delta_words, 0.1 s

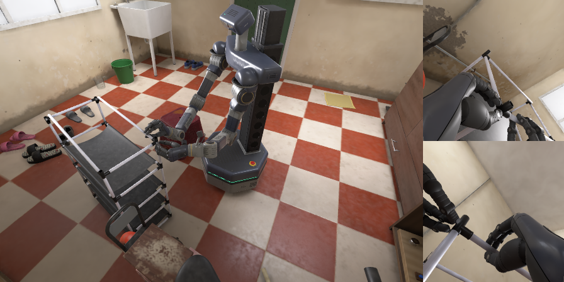R -304 662 784, -67 -13 -73, 13 -99 5, 7, tips 15 34 124, 23 56 125, 7 57 125, -10 43 56, -22 42 51. L -233 667 717, -85 -4 53, 53 -2 85, 7, tips 15 -36 124, 22 -55 124, 7 -61 127, -10 -40 66, -21 -39 59. Base. Camera 1392, 1 67 74, 100 -1 0

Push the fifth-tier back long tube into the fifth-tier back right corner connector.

R away 1 close 7t504520493i498488495m499495498r500500500l500500500 L right 3 near 3 tipaway 0 open 1t500500500i501498501m499501499r500500499l500500499
